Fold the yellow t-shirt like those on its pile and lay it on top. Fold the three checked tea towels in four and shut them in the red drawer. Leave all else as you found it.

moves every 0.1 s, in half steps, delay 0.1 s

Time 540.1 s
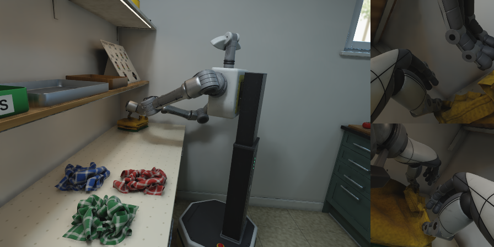C515 R419601664461591513425460553026t515530634i525571635m506572635r489572631e539594662 L386600672467577554512561421026t515470634i525428636m507428635r489428632e451560553

R503490492499490489500 L491482423509494505500
R501490488499490489500 L488486406507494506500
R501492488499492489500 L489490399506494504500
R501494488498492490500 L492494400505494502500
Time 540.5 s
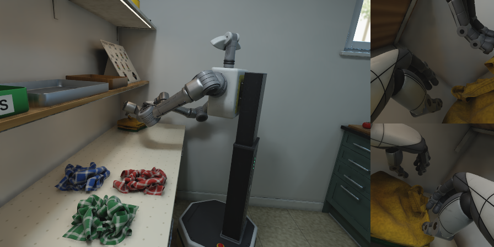C515 R419599662467594510419467548026t515530634i525571635m506572635r489572631e537591665 L383596656461573556513565425026t515470634i525428636m507428635r489428632e452571537

R500496491499492492500 L498496409503494501500
R499498492499494494500 L502498418498492496500
R496500491500494496500 L508500422497492493500
R493498490500494496500 L511500423497492493500
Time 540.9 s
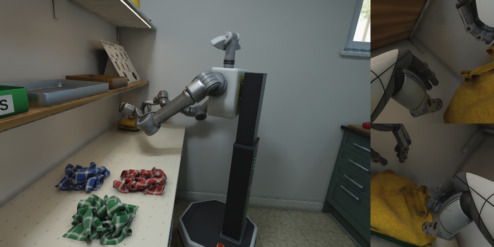C515 R419599660472596507414472544026t515530634i525571635m506572635r489572631e535589666 L383596636459573555518565426026t515470634i525428636m507428635r489428632e454578519

R490498487500494496500 L514498424495490494500
R487498486500494496500 L518500424495490494500
R485498487500494496500 L522500424495492494500
R483498488500494496500 L527500424497492493500
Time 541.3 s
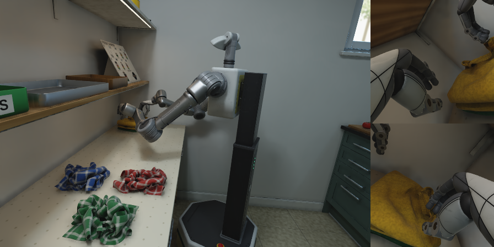C515 R416599658476597506411475539026t515530634i525571635m506572635r489572631e532587666 L386596620459577550526562426026t515470634i525428636m507428635r489428632e458582504

R481498487498494496500 L531500424496490491500
R478502486498494496500 L534502425494490492500
R476500487500494496500 L537502426495490494500
R475502487500494496500 L539502427495490494500
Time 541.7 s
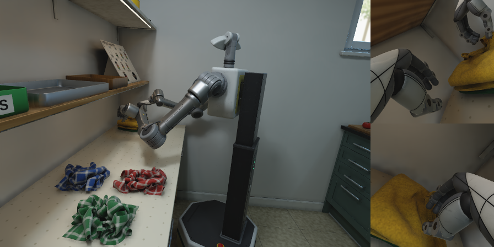C515 R411600655479598505409479535026t515530634i525571635m506572635r489572631e527584664 L392596603460580544535558426026t515470634i525428636m507428635r489428632e464585490

R475502487 L538502434497492493500
R479502488499496498500 L536504444497494493500
R484500490499496498500 L529504458496494495500
R489500494 L522502470497496497500
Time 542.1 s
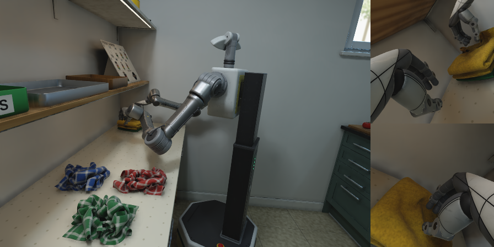C515 R406600652482598504407481532026t515530634i525571635m506572635r489572631e522581662 L400597589461583540542555427026t515470634i525428636m507428635r489428632e472587478

R495500498500498500500 L514500487
hold
R503498501
hold
L502498499
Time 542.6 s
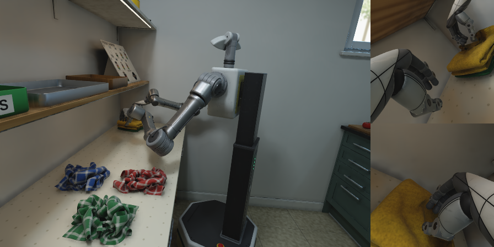C515 R404601651482598504407482531026t515530634i525571635m506572635r489572631e520580661 L402597587461584539543554427026t515470634i525428636m507428635r489428632e475587475

hold
L501498502
R505498502 L499498503
L499498503
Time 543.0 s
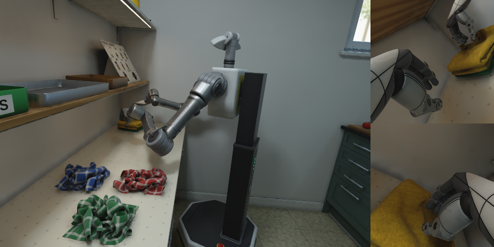C515 R404601651482598504407482531026t515530634i525571635m506572635r489572631e520580661 L401597587462584539543553427026t515470634i525428636m507428635r489428632e474587475

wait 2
Rt500499500i500501500m500501500r500501500
R497498497t499496500i500505500m500504500r500504500
R491500495499500498500t499493500i500508500m500508500r500508500
R485502491499498494500t498490500i500510500m500510500r500510500
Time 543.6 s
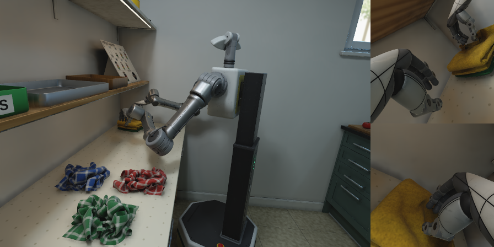C515 R404601651482598504407482531028t515528634i525573635m506573635r489574631e520580661 L401597587462584539543553427026t515470634i525428636m507428635r489428632e474587475

R482504490499498492500t498489500i500510500m500511500r500511500
R481506493499498492500t498489500i500511500m500511500r500510500
R482506495499498494500t498489500i500511500m500511500r500511500
R485508496499498494500
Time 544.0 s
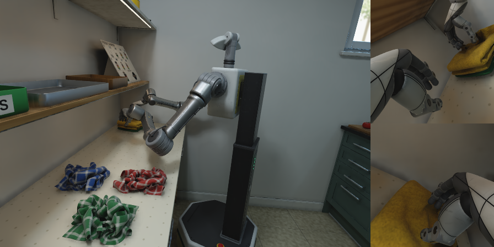C515 R400602649487599503405487530054t513516634i525586635m506586635r489587632e515576659 L401598587462584539543553427026t515470634i525428636m507428635r489428632e474587475

R488510499499498492500
R492512501499498494500
R495512502498498496500
R497514503
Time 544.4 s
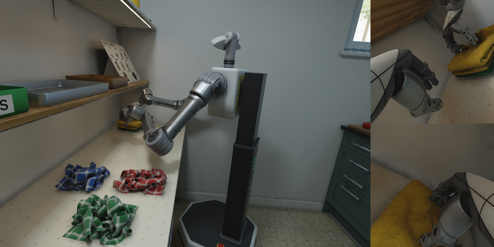C515 R397605649493600502404493528069t512508634i525593635m507594635r489594631e511573656 L401597587462584539543553427026t515470634i525428636m507428635r489428632e474587475

R499514507500500500500
R501512508502500499500
R502508505
R503502503500500500500
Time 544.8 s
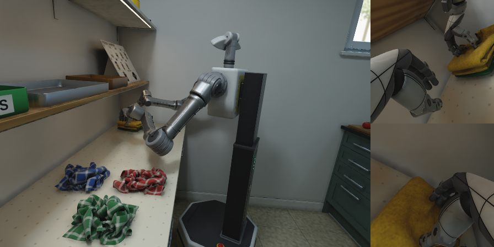C515 R396609650495600502404494528069t512508634i525593635m507594635r489594631e510573655 L401597587462584539543553427026t515470634i525428636m507428635r489428632e474587475

hold
hold
hold
R504498505
R507498510
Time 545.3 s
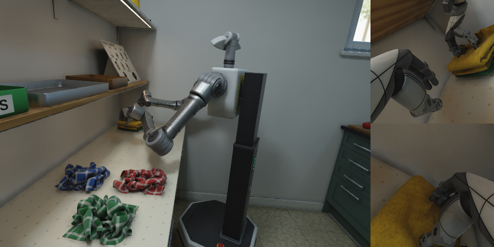C515 R396609650495600502404494528069t512508634i525593635m507594635r489594631e510573655 L401597587462584539543553427026t515470634i525428636m507428635r489428632e474587475

R507498516
R510498522e505496515
R511500524e506496519
R512500525498500501500e507498516
